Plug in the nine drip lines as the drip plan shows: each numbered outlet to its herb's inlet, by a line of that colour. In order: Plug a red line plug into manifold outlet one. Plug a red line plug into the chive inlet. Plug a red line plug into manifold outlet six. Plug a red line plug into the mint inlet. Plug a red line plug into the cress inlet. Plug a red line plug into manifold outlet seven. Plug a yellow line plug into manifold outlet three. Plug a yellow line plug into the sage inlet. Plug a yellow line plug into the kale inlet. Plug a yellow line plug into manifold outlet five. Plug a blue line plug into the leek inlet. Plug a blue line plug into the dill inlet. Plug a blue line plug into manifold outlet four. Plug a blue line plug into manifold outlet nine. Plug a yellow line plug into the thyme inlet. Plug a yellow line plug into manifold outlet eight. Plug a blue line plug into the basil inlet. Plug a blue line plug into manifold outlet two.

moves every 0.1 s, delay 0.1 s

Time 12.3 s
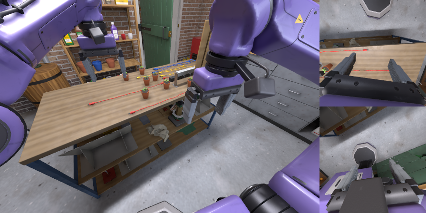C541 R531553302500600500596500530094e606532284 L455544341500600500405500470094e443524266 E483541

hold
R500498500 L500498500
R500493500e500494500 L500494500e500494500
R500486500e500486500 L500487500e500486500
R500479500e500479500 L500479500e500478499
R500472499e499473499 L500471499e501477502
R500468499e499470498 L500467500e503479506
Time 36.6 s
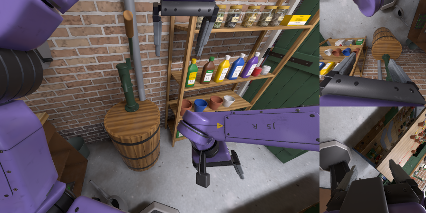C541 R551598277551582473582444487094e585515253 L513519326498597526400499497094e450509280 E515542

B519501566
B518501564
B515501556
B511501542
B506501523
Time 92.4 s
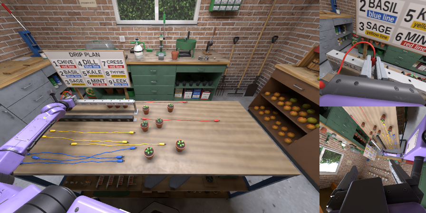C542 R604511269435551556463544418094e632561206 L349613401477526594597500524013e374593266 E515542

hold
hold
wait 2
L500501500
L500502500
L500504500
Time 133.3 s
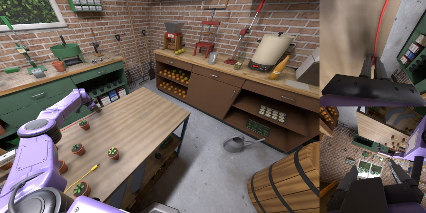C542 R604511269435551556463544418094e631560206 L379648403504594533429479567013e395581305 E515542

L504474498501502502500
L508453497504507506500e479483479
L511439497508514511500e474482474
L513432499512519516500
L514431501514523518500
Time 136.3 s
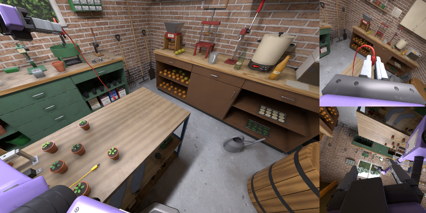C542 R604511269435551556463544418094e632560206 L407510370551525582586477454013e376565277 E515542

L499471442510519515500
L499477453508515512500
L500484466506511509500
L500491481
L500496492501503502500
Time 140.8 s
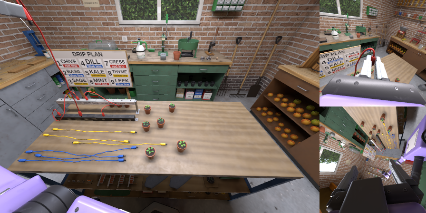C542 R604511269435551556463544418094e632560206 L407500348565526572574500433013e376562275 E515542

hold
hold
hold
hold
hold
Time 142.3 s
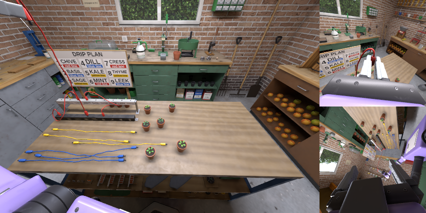C542 R604511269435551556463544418094e631560206 L407500348565526572574500433013e376562275 E515542

hold
hold
hold
hold
hold
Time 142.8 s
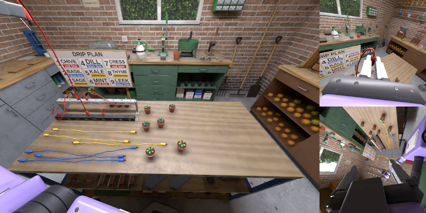C542 R604511269435551556463544418094e632560206 L407500348565526572574500433013e376562275 E515542

hold
hold
hold
hold
hold
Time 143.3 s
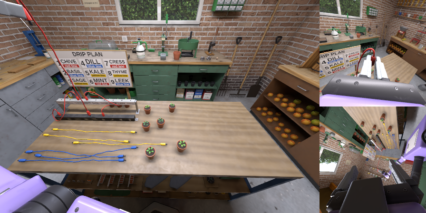C542 R604511269435551556463544418094e632560206 L407500348565526572574500433013e376562275 E515542

hold
hold
hold
hold
hold
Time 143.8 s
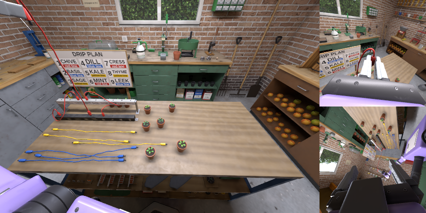C542 R604511269435551556463544418094e632560206 L407500348565526572574500433013e376562275 E515542

hold
hold
hold
hold
hold
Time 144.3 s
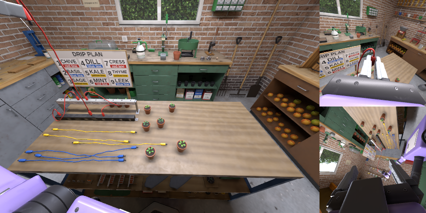C542 R604511269435551556463544418094e632560206 L407500348565526572574500433013e376562275 E515542

hold
hold
hold
hold
hold
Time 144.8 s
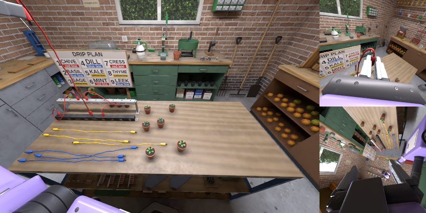C542 R604511269435551556463544418094e632560206 L407500348565526572574500433013e376562275 E515542

hold
hold
L501513502497498502500
L502529504494495505500
L503548507491491509500
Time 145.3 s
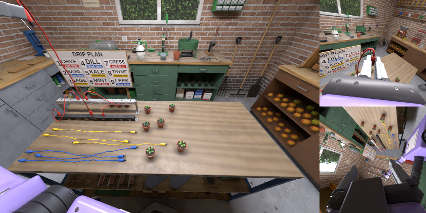C542 R604511269435551556463544418094e631560206 L407501349564527572575500434013e375563275 E515542

L504561508489489512500
L504569509487487514500
L504573509487486515500
L504573509488486516500
L504573509489486516500
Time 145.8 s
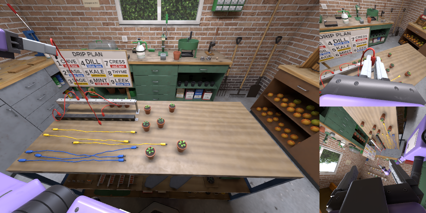C542 R604511269435551556463544418094e632560206 L409527352544548576585504448013e373572270 E515542

L506571509490485516500
L509570511491484516500
L515565515494482516500
L523560519497481516500
L530554523501480514500
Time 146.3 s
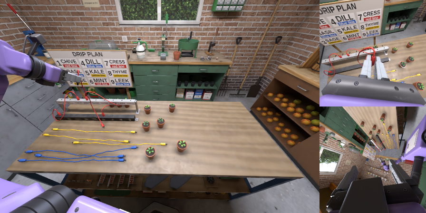C542 R604511269435551556463544418094e632560206 L412557357513565575592519467013e372579265 E515542

L536548525506480511500
L539545527510480507500
L542542528513481503500
L543541529515482499500
L545540529517484497500
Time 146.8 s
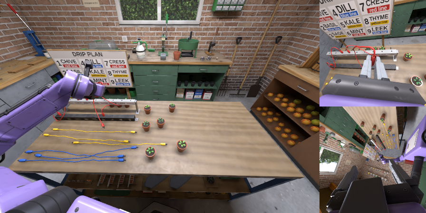C542 R604511269435551556463544418094e632560206 L429578370480555581595532501013e375572277 E515542

L545540529518485495500e528485551
L545540529518485493500e535487555
L544542530518485491500e542491557
L541543532517486490500e549497556
L533545535517486489500
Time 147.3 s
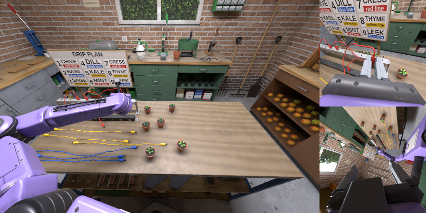C542 R604511269435551556463544418094e632560206 L445593380467538586594522526013e386567294 E515542

L522545539516486488500
L506541542514489490500
L492534542510492492500
L485523537506495495500
L484513529
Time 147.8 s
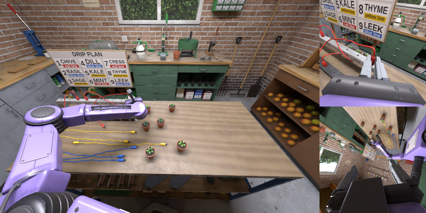C542 R604511269435551556463544418094e631560206 L450610397457527586590502544013e402571310 E515542

L489505518
hold
hold
hold
hold
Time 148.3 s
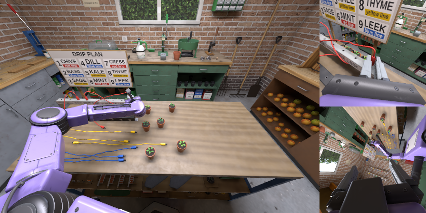C542 R604511269435551556463544418094e631560206 L447613403457526586589500545013e404573311 E515542

hold
hold
hold
L499499500
hold
hold
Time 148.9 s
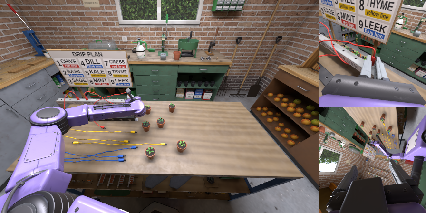C542 R604511269435551556463544418094e631560206 L447612403456526586589500545013e404573311 E515542

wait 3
L501501499
L501502498
L501504498
L500505499
L500507499
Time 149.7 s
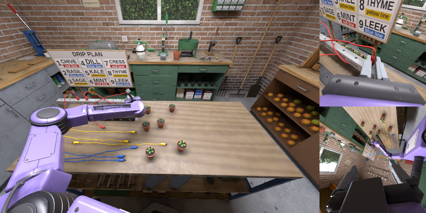C542 R604511269435551556463544418094e631560206 L447613402457526586589500545013e404573311 E515542

L500508500
hold
L500505500
hold
hold
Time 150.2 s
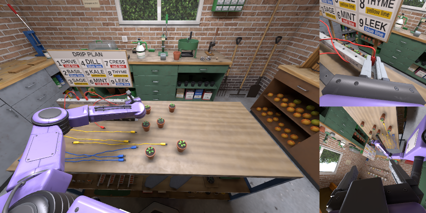C542 R604511269435551556463544418094e631560206 L447615402456525586589500545013e404574312 E515542

L500508500
L500511500498500499500
L500514500
L500516501497500498500
hold
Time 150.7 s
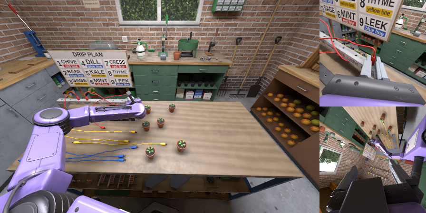C542 R604511269435550556463544418094e631561207 L447616403456525586589499545013e405575313 E515542

hold
L500505500497500500500
L500499500499500500500
L500498500
hold
hold
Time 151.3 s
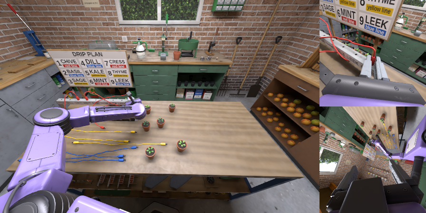C542 R604511269435551556463544418094e631560206 L447617402456526586589500545013e405575312 E515542

hold
L500498500500500500516
hold
hold
hold
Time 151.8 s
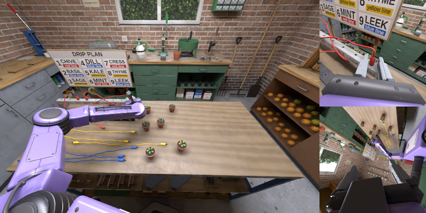C542 R604511269435551556463544418094e631560206 L447616402456526586589499545029e405574312 E515542

L503499494
L508497483
L515489470498499498500
L520479458495498495500
L513472455490495490500
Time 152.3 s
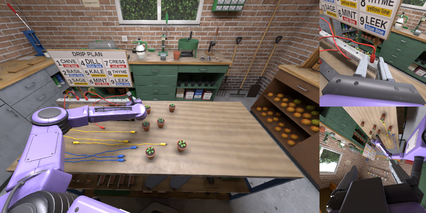C542 R604511269435551556463544418094e632560206 L450615398456527586589499545029e404573311 E515542

L496470458485492484500
L475476465481490480500
L458486471478489477500
L447496476477489476500
L442501478477488475500
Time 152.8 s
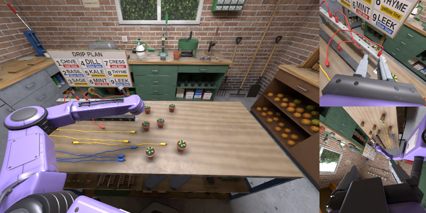C542 R604511269435551556463544418094e631560206 L446605382457553573583491555029e395568304 E515542

L440504478477488475500
L441504477477488475500
L443506477477488475500
L445509478477488475500
L450514480478488476500
